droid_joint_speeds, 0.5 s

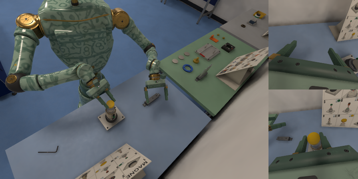R joints 78 21 -83 113 51 -81 -93, 514 51 202, 68 43 -59, 54 -84 1, 42. L joints 18 45 -10 117 53 -73 -138, 551 329 157, 81 -11 -57, -13 -99 0, 110. Torso joints 369. Base. Camera 866 -15 855, -50 28 -82, 35 93 10

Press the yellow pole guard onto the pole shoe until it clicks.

[-0.05, 0.00, -0.03, -0.03, -0.09, 0.05, 0.00, 0.71, 0.00, 0.00, 0.00, 0.00, 0.00, 0.00, 0.00, 0.00, 0.000, 0.000, 0.000, 0.000]
